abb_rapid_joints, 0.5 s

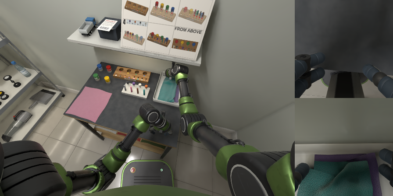R joints -2 31 66 23 -61 86, 787 -210 48, 52 -32 -79, -27 -94 21, 96, tips 0 -57 146, 12 56 147, -12 56 147. L joints -42 -2 120 35 -97 127, 322 -75 67, 1 1 -100, -28 -96 -1, 51, tips 0 35 145, 12 -34 147, -12 -34 147. Torso joints 595. Base. Head 0 57. Camera 104 -1 787, 54 0 -84, 0 -100 0
T_ROB_R: MoveAbsJ [-1.7,31.1,66.2,23.0,-61.1,86.2], vmax, fine, tool0;
T_ROB_R: g_MoveTo 95.8;
T_ROB_R: Set_thumb [0.0,-57.2,145.7];
T_ROB_R: Set_index [11.5,55.8,147.0];
T_ROB_R: Set_middle [-11.5,55.8,147.0];
T_ROB_L: MoveAbsJ [-41.7,-1.7,120.5,35.0,-97.4,126.9], vmax, fine, tool0;
T_ROB_L: g_MoveTo 51.3;
T_ROB_L: Set_thumb [0.0,34.8,145.3];
T_ROB_L: Set_index [11.5,-33.6,146.7];
T_ROB_L: Set_middle [-11.5,-33.6,146.7];
Set_torso [594.5];
Set_base [0.0,0.0,0.0];
Set_head [0.0,57.3];

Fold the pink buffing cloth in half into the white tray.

T_ROB_R: MoveAbsJ [-0.1,26.5,75.0,29.6,-62.6,86.4], vmax, fine, tool0;
T_ROB_R: g_MoveTo 55.7;
T_ROB_R: Set_thumb [0.0,-35.8,145.7];
T_ROB_R: Set_index [11.5,35.4,147.0];
T_ROB_R: Set_middle [-11.5,35.4,147.0];
T_ROB_L: g_MoveTo 51.4;
T_ROB_L: Set_thumb [0.0,34.9,145.3];
T_ROB_L: Set_index [11.5,-33.5,146.6];
T_ROB_L: Set_middle [-11.5,-33.7,146.6];
